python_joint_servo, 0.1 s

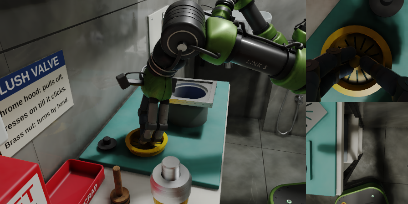R joints 12 17 126 47 -110 117, 555 -234 945, 34 -1 -94, -27 -96 -9, 126, tips 0 -75 146, 12 74 147, -12 74 147. L joints -5 48 63 24 -86 107, 788 150 884, 23 23 -95, 27 -95 -16, 3, tips 0 11 145, 12 -9 147, -12 -10 147. Torso joints 507. Camera 804 585 1199, -7 -88 -47, -100 9 -3
right.servo_j([0.205, 0.295, 2.192, 0.817, -1.915, 2.049])
right.gripper.move(0.126)
right.move_thumb(0.000, -0.075, 0.146)
right.move_index(0.012, 0.074, 0.147)
right.move_middle(-0.012, 0.074, 0.147)
left.servo_j([-0.086, 0.830, 1.100, 0.416, -1.495, 1.868])
left.gripper.move(0.003)
left.move_thumb(0.000, 0.011, 0.145)
left.move_index(0.012, -0.009, 0.147)
left.move_middle(-0.012, -0.010, 0.147)
torso.move(0.507)

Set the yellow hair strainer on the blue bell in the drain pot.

left.servo_j([-0.086, 0.838, 1.109, 0.415, -1.514, 1.875])
left.gripper.move(0.000)
left.move_thumb(0.000, 0.004, 0.143)
left.move_index(0.012, -0.004, 0.145)
left.move_middle(-0.012, -0.005, 0.145)
